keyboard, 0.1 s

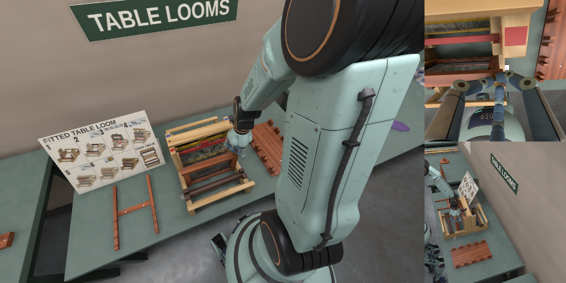R 104 591 378, -1 100 1, 98 1 -21, 13, tips 0 -11 144, 17 0 145, -6 13 144. Base. Head -31 54. Camera 778, 0 81 59, 100 0 0

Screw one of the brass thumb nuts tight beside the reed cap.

> x2
